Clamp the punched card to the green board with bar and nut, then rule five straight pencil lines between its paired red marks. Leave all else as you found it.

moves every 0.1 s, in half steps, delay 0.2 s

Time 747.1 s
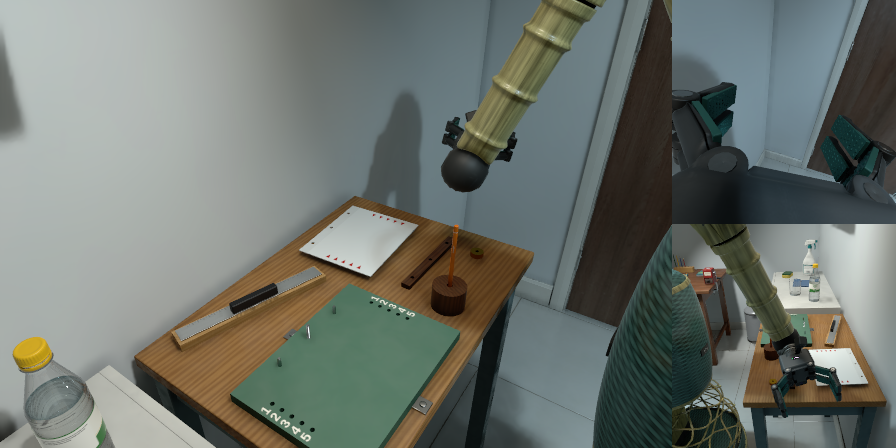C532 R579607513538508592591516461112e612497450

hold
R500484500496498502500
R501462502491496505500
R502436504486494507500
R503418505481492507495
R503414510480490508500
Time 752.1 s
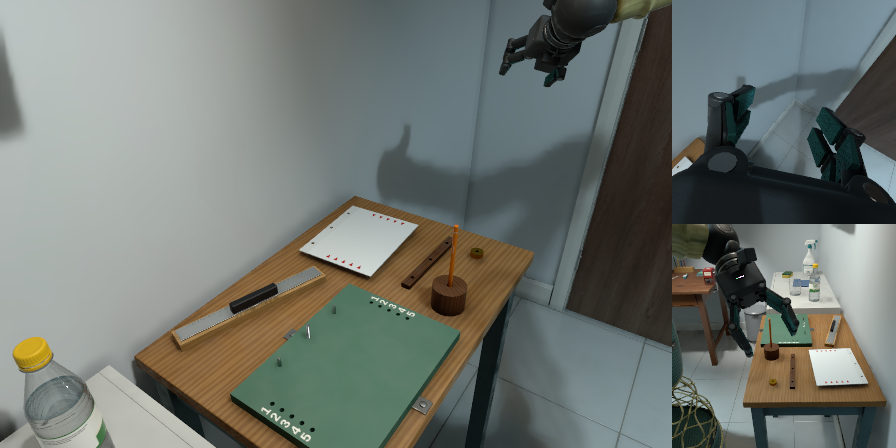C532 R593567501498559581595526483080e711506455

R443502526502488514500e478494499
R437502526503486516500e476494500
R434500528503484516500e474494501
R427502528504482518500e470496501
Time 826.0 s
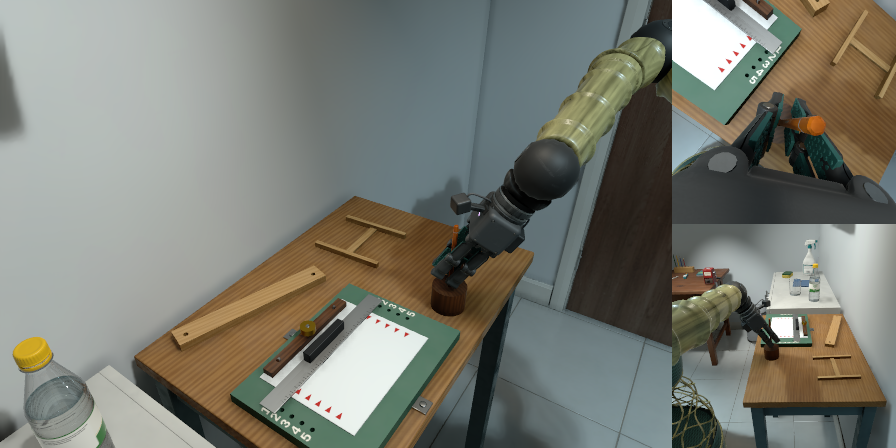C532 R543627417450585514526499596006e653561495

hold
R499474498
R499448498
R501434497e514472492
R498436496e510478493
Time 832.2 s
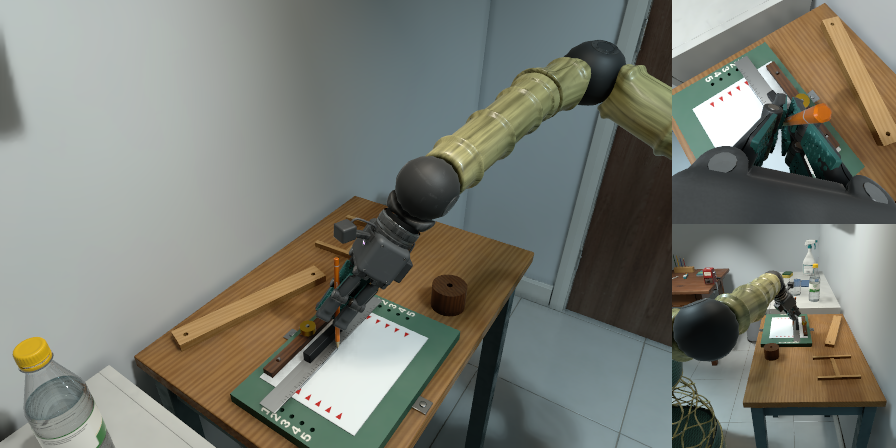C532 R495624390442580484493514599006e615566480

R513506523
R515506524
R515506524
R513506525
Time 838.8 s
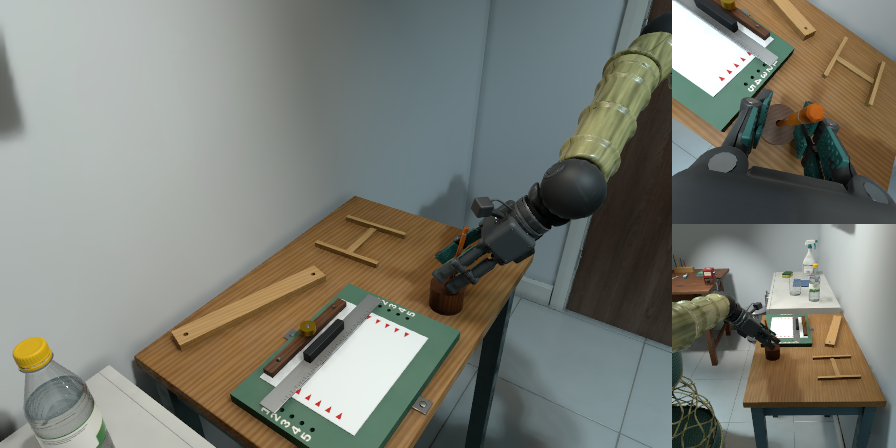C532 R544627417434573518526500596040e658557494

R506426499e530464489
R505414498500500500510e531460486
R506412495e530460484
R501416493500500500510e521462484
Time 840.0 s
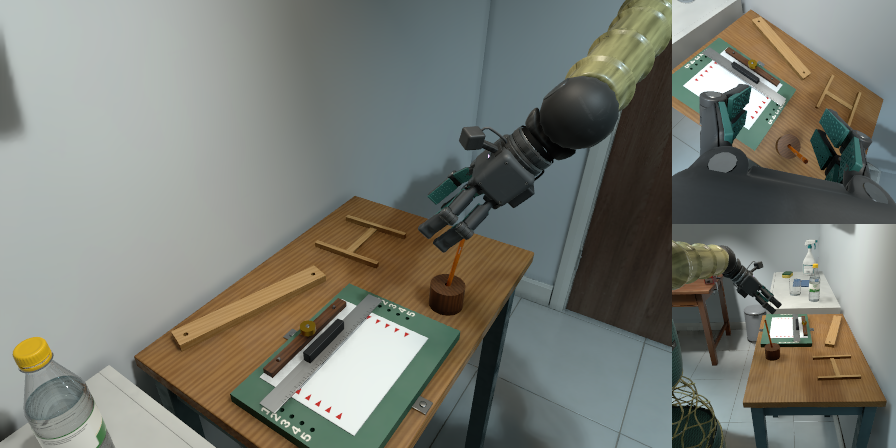C532 R533596404436574520530501595088e649536481

R434578436497524493500e370508427
R440582439497524493507e380516429
R447584445497522493500e390526431
R455576454498518495500e413528443
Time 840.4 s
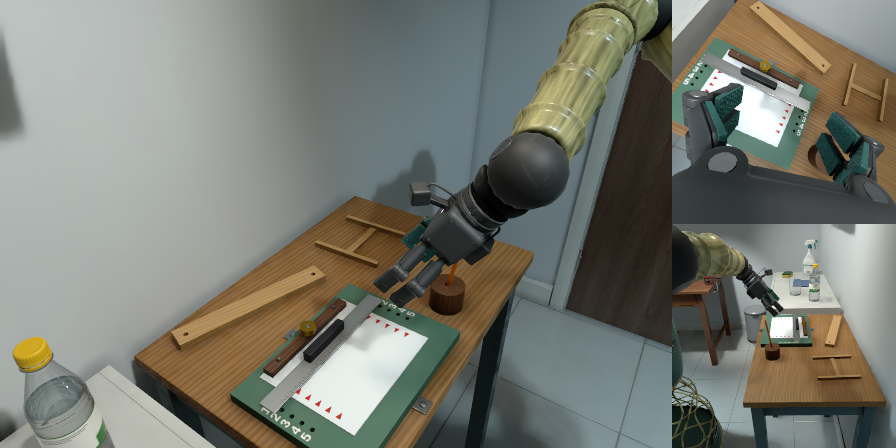C532 R518610390446579528547501589101e621535466

R468560468499512498500e437526458
R483538481500506500500e462518475
R494516492500502500500
hold
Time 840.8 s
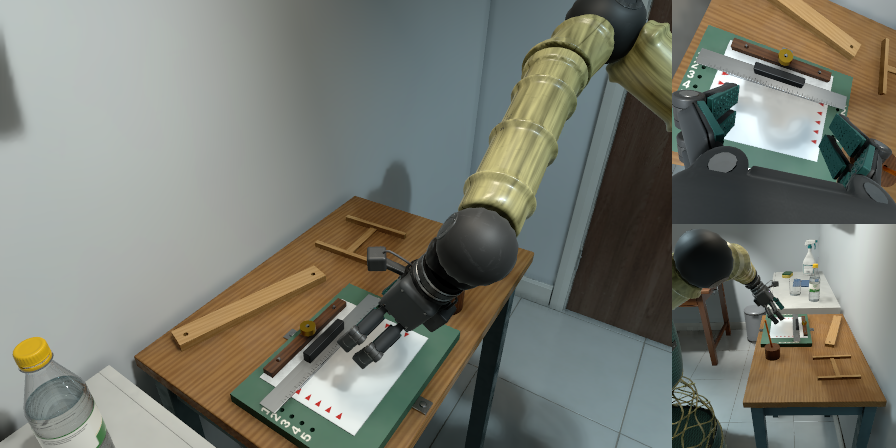C532 R508626380453582534559500581108e601540453

hold
hold
hold
hold
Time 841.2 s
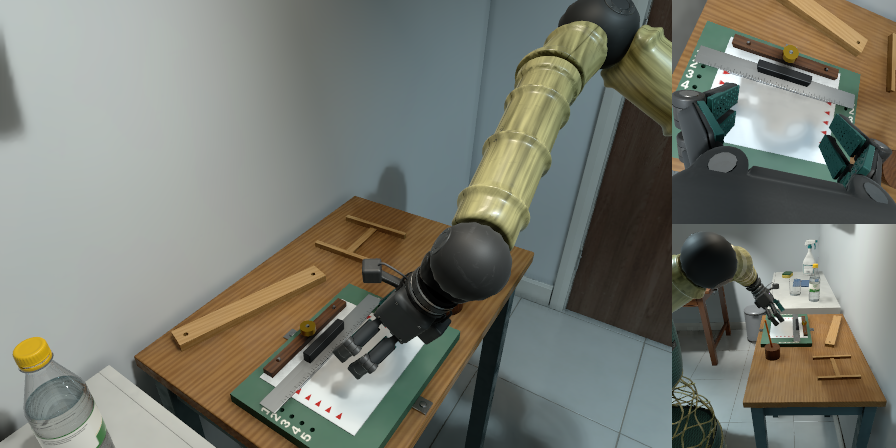C532 R507628379454582534559500581108e599541452

hold
R483504510
R462508522500500500496e490516502
R445514529e485526505
R438516532500500500494e482528504
R441516531e483524501
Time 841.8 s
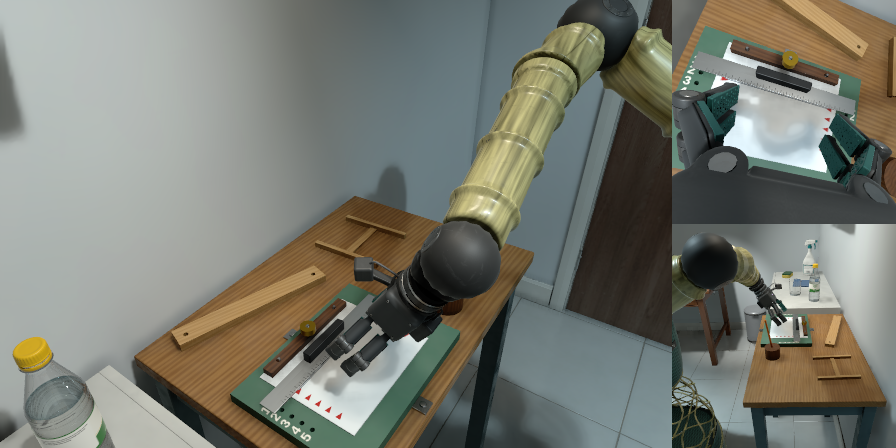C532 R503629382454582534559500581108e599543452

R451516527e486522502
R465518520
R478518514
R490512507
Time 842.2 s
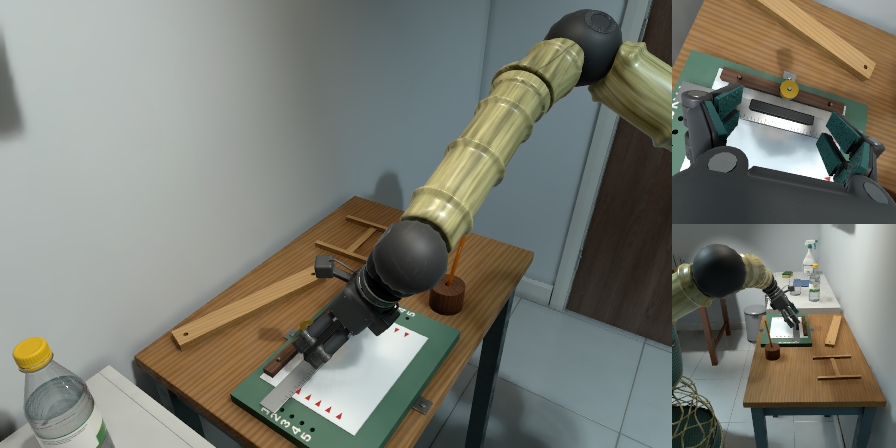C532 R491632388454582534559500580102e595548452

R496506502
hold
hold
R502500499500498500460
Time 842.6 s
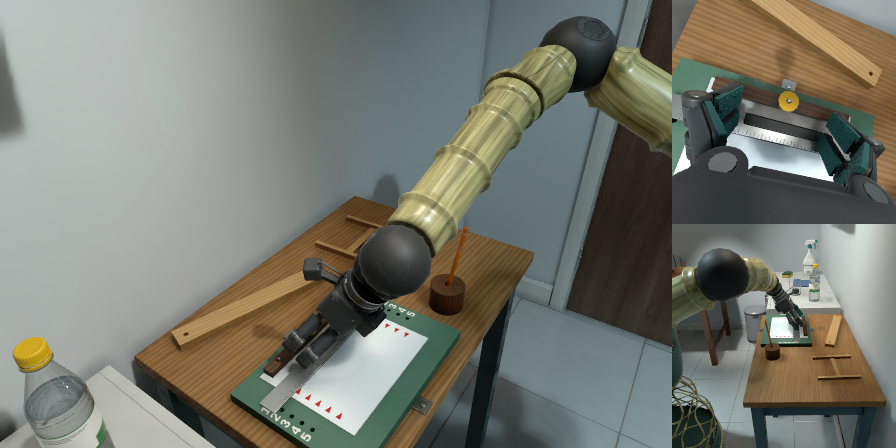C532 R488635390454582534559500580102e593550452

R502500499500498500460
R500500500500500500460
R500500500500500500490
R500500500500500500490
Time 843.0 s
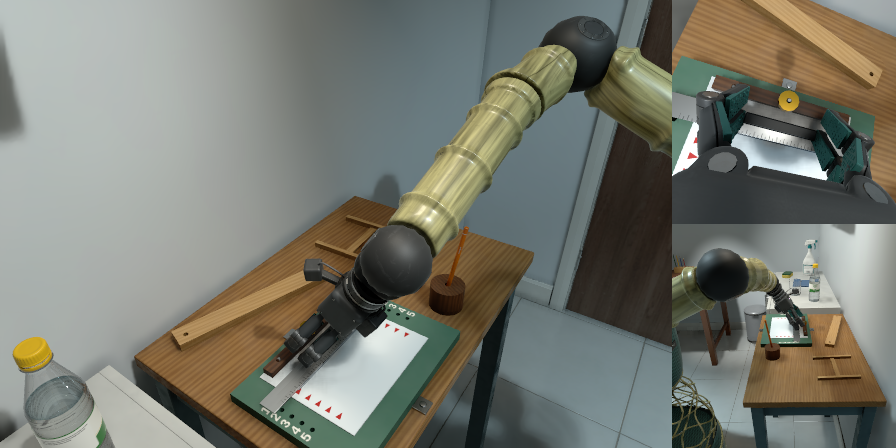C532 R488635390454582534559500581090e594550452

R500500500500500500490
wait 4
R500494500
R500488500
R500480500e505496502
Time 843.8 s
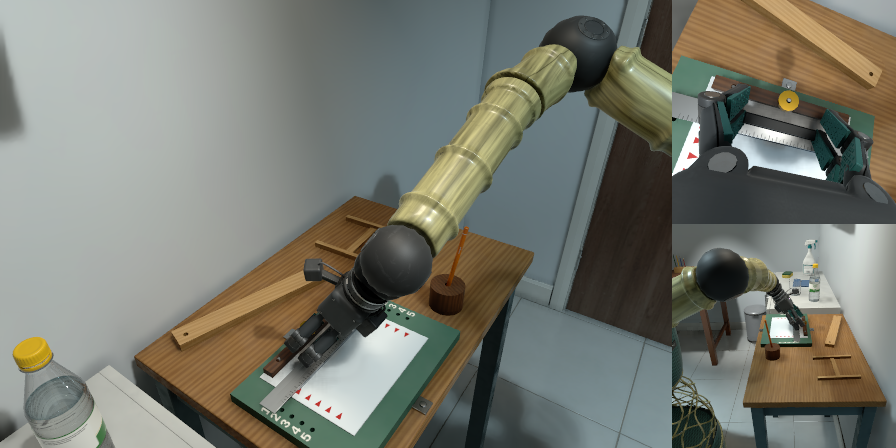C532 R488635390454582534559500581089e594550452

R501480497
R508486494
R516492486
R518498485
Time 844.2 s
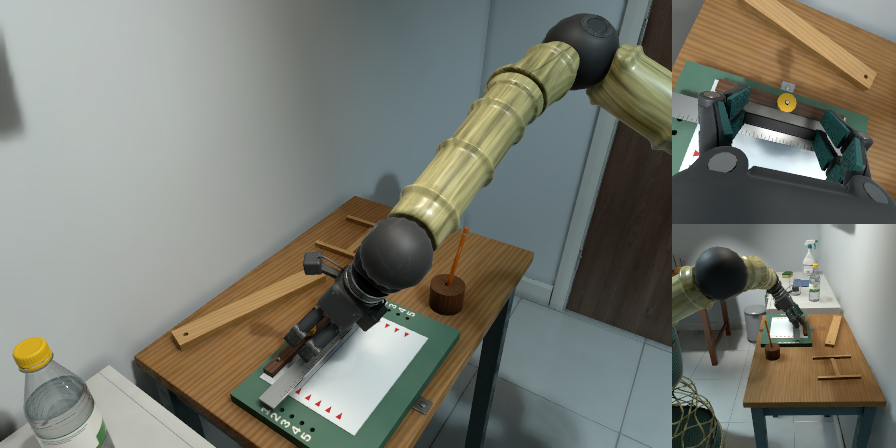C532 R488632390454582534559500581089e595549452

R513502490
R506504495
hold
hold
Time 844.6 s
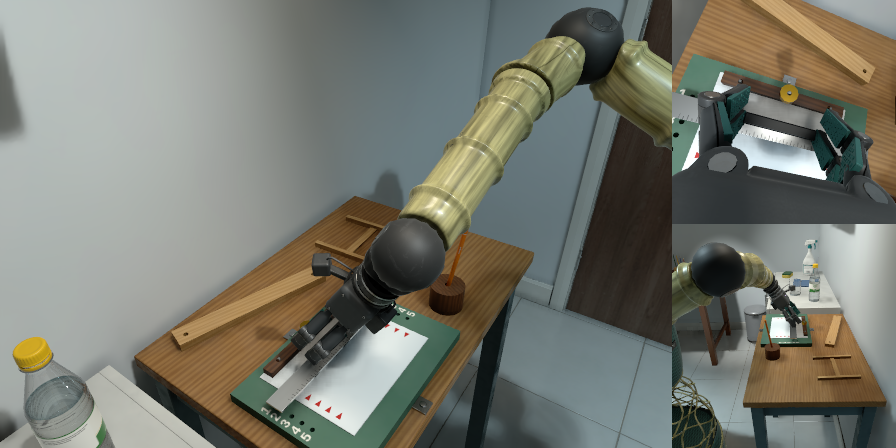C532 R491631388454582534559500581089e595547452

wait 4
R502498499
hold
R503500501e500506504
R502506499500502500500e498510505
R500510500
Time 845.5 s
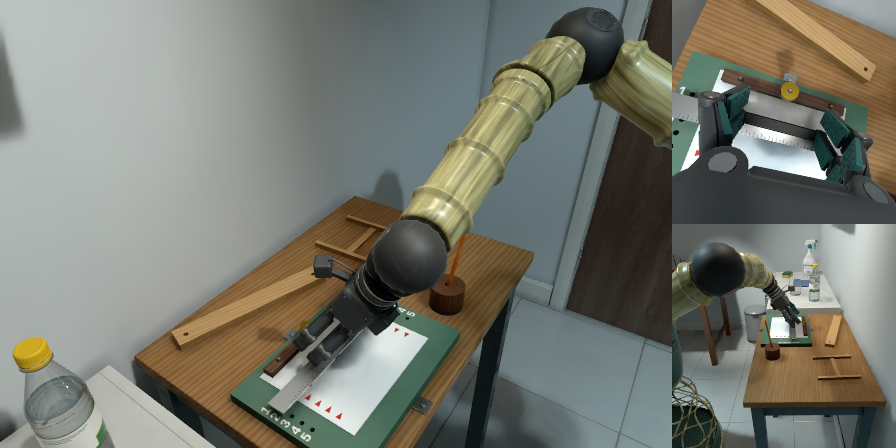C532 R492631388454582534559500581089e595547452

R500510500
R500510500
R500510500
R500508500
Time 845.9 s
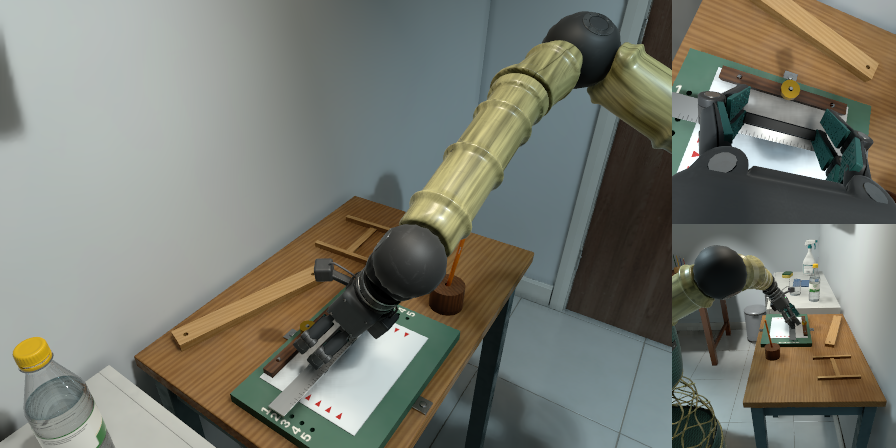C532 R492633388454582534559499581089e595549452

hold
hold
hold
R500500500500500500514
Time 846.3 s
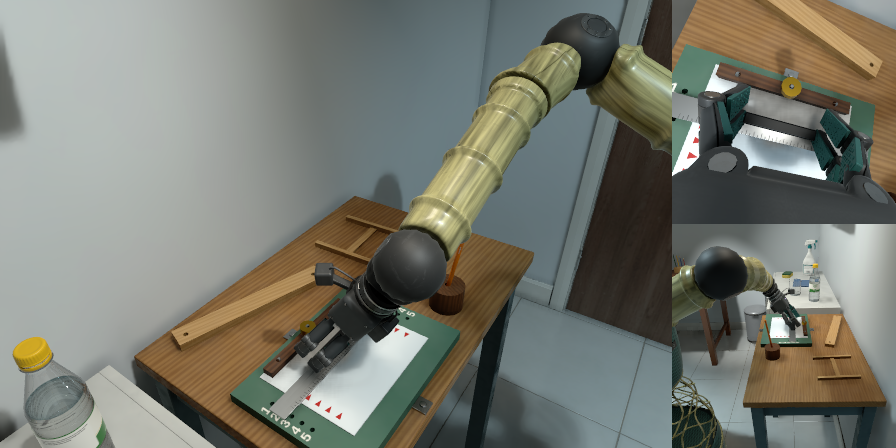C532 R492635388454582534559500581089e594549452

hold
hold
hold
R501492497
R505480496
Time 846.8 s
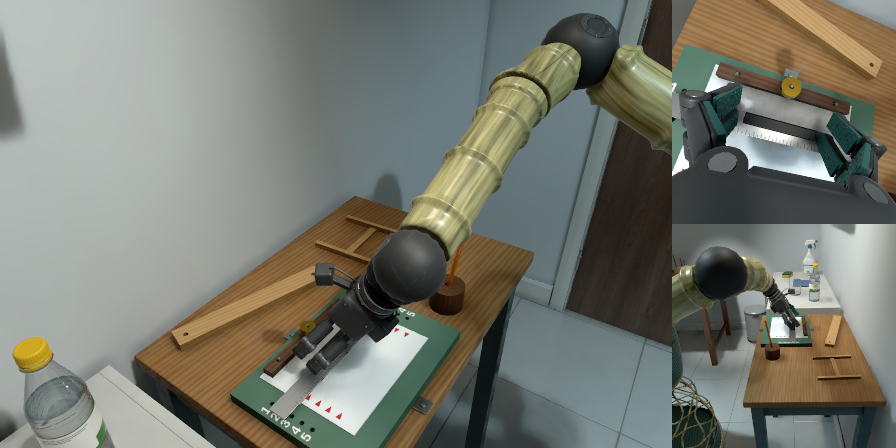C532 R492635388454582534559500581104e594549452

R506466495e512484501
R508456494e514482502
R513444499500498500490e522476505
R520428506499496498500e537468514
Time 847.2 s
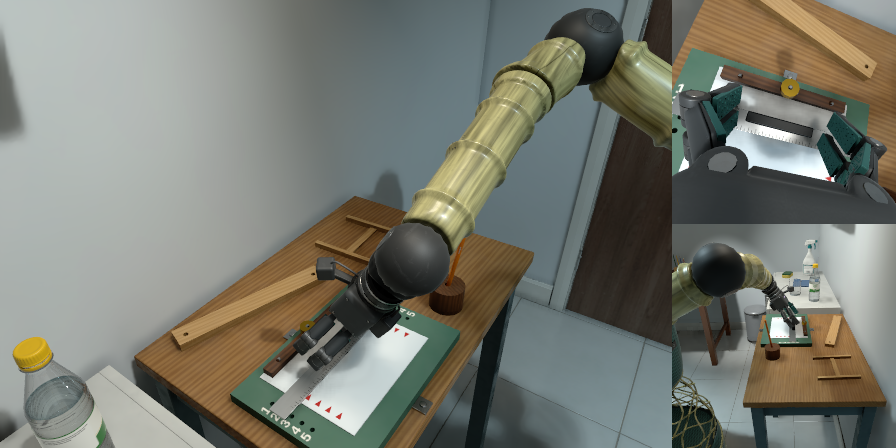C532 R493631387454582534559500581103e595547452

R532414516499492498483e554462526
R545408526498488496500e570462539
R557408534498486496489e584466550
R569416541498486496500e591476555
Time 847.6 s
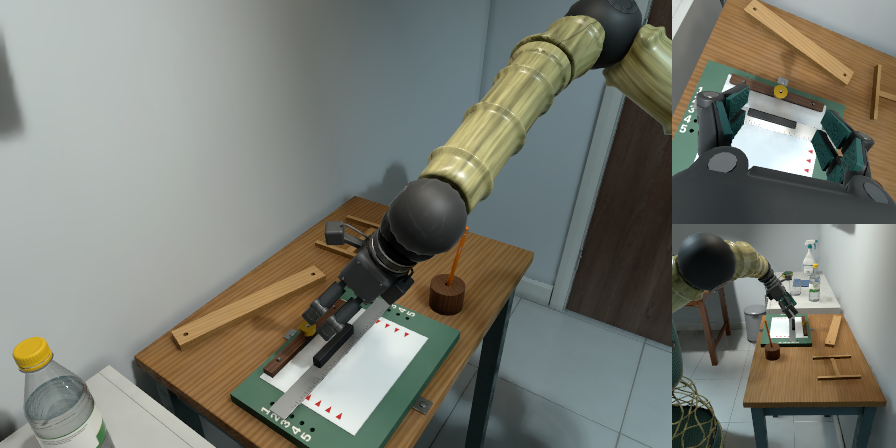C532 R497616388453582532556499583084e603540455

R580428545498484496490e598484561
R587442551498484496500e604494565
R593456555498484496489e611502566
R598472557498484495500e616514566
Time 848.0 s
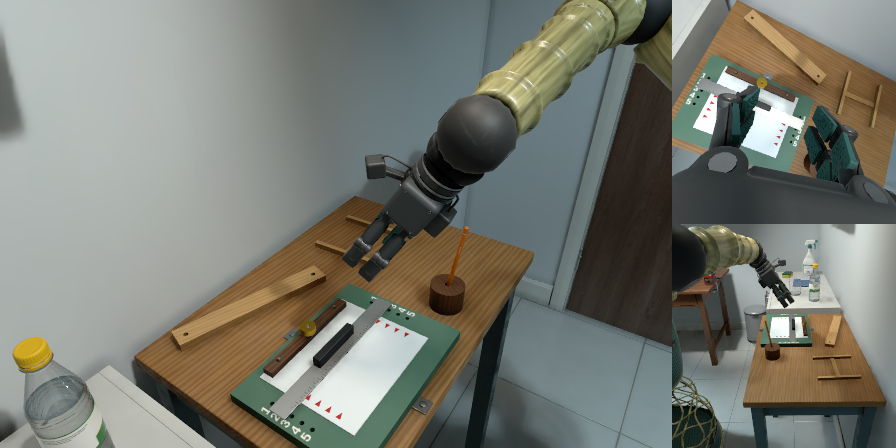C532 R512598397452584526547499588064e623535467

R598490557498484496496e613526565
R593506555498482496500e609536563
R577518544498484496500e591538551
R558528531498490496500e565536537
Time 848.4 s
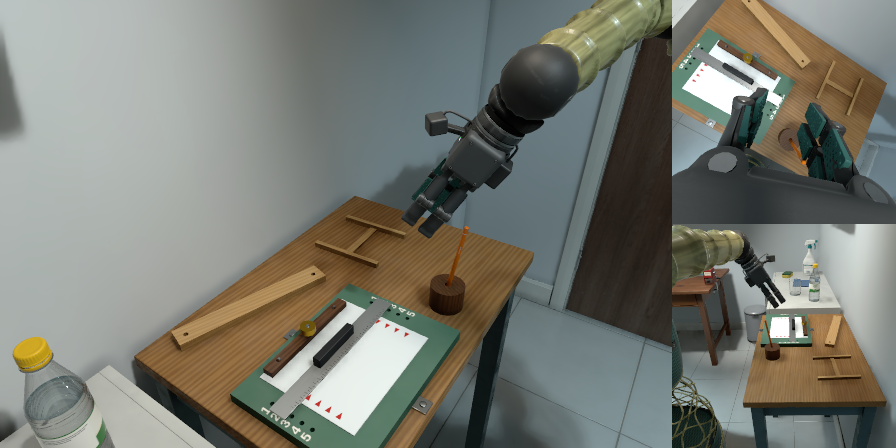C532 R532591408450585519535500594050e647537481

R534526517
R512514508499498498500
hold
hold
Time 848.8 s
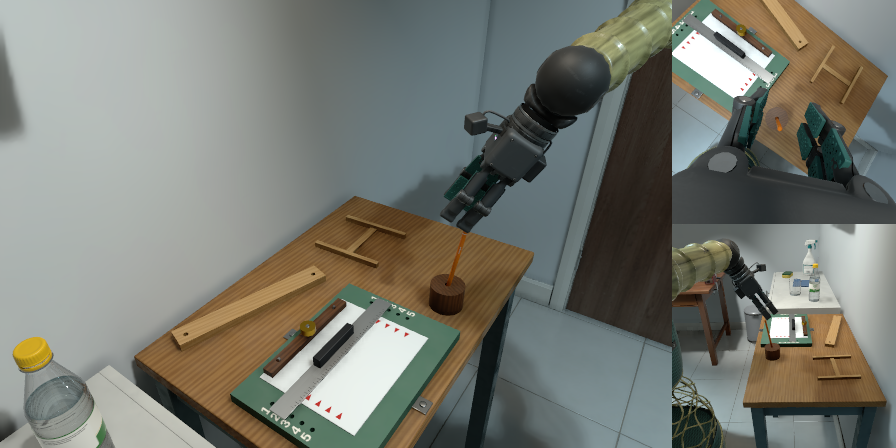C532 R545596416450585514527500596050e662544489

hold
hold
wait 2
R502520499503500507495
R505540498507500515488
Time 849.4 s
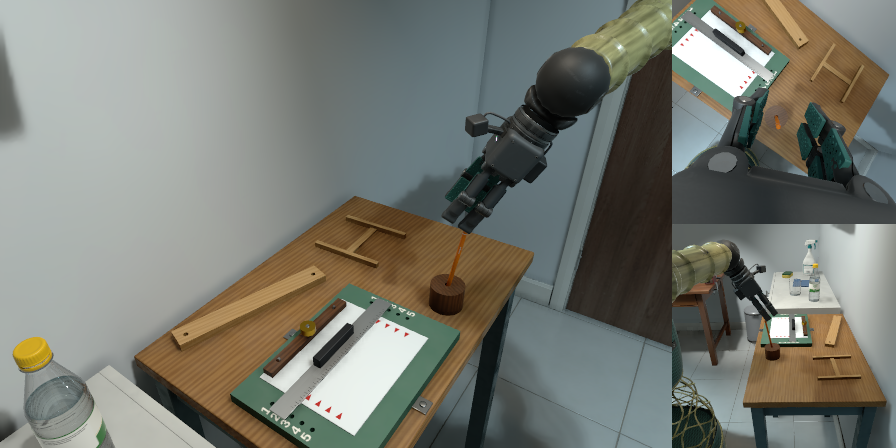C532 R546596416450586514527500596050e662545489

R505554498506500519500e505526515
R504562498506500517495e497534517
R498568501503500512500e489534514
R495566502502500504496e481530511
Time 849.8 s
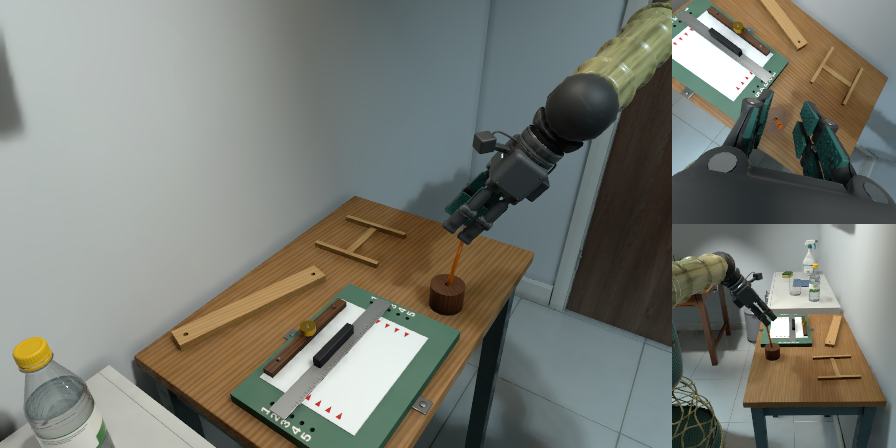C532 R546604416443580517527499596038e663547491

R492566501e476532511
R492566501500500500497e475532509
R495556502e478530505
R495540502e485520505
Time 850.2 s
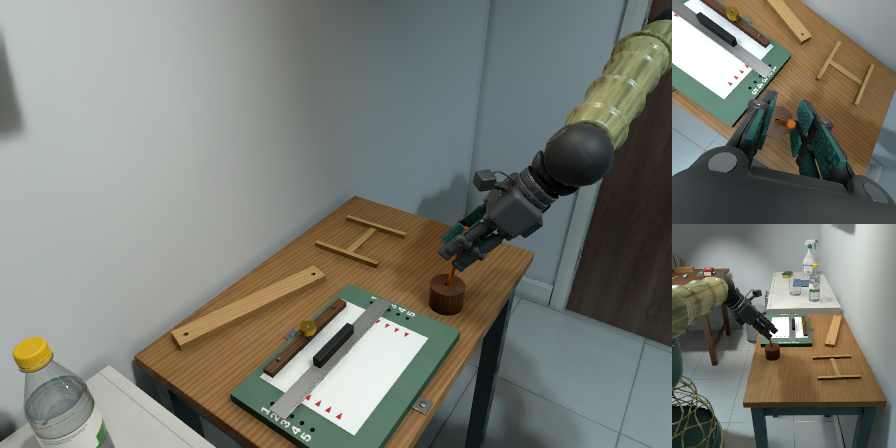C532 R545618416439577518527499596029e660554494

R497522499e490512502
hold
R500500500
R500500500500500500474
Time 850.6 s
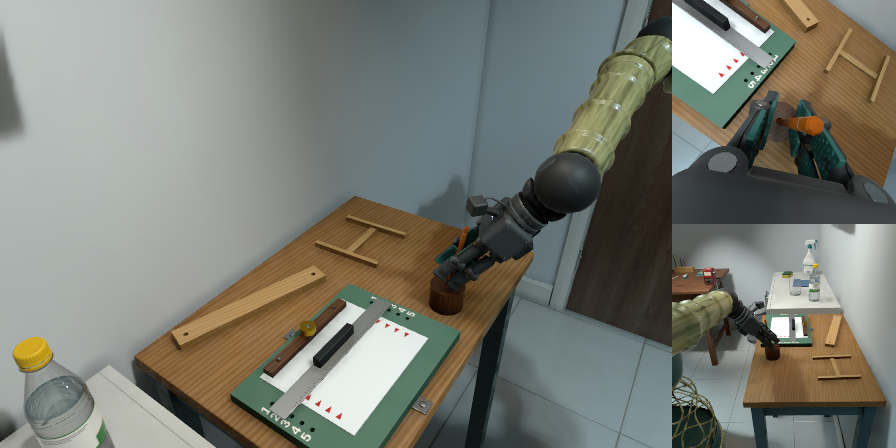C532 R544627417439577518527499596026e656559495

hold
hold
hold
hold
